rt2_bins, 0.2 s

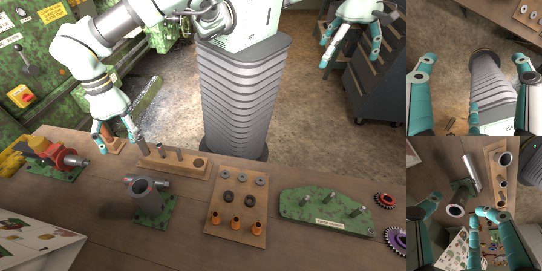R 228 -658 256, 20 0 -98, 16 99 3, 47, tips 0 -72 147, 10 6 147, -10 6 147. L 449 -60 359, 0 0 -100, 0 -100 0, 142, tips 0 82 147, 71 -41 147, -71 -41 147. Base. Camera 647 -686 641, -56 36 -75, 61 78 -8

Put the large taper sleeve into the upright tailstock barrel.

0 122 127 120 127 125 157 170 128 128 128 128 128 128 128 128 128 128 128 128 128 128 128 0 128 128 128 128 128 128 128 128 128 128 128 128
